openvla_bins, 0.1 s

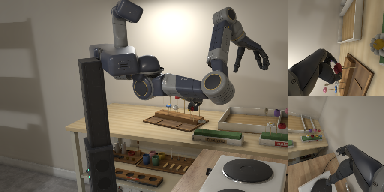R 425 -113 1294, 8 96 26, 97 -13 19, 96, tips 15 -12 123, 21 106 124, 4 106 125, -13 107 122, -28 104 102. L 303 69 1954, -11 56 82, -89 32 -34, 22, tips 15 -21 124, 15 -70 125, 7 -45 63, -10 -42 56, -22 -41 51. Base. Camera 743, -7 -96 -25

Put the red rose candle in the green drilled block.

128 128 128 128 128 128 255 128 128 128 128 128 128 128 128 128 128 128 128 128 128 128 142 131 112 128 125 128 19 128 128 128 128 128 128 128 128 128 128 128 128 128 128 128 128 128 128
